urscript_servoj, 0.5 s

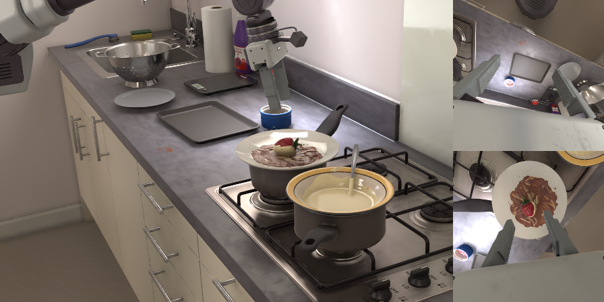R joints 119 42 -125 86 -76 10 -5, 579 -384 222, 15 -15 -98, -72 -70 0, 56. L joints 158 12 -126 111 -47 56 -162, 398 62 421, 0 0 -100, -14 99 0, 104. Torso joints 840. Camera -22 -1544 657, 35 86 -38, 91 -40 -6
servoj([2.0777, 0.7385, -2.1746, 1.4951, -1.3307, 0.1698, -0.0809]) # right
rq_move(117) # right
servoj([2.7648, 0.2109, -2.1920, 1.9384, -0.8229, 0.9714, -2.8342]) # left
rq_move(0) # left
set_torso([0.840])

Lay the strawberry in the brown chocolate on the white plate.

halt
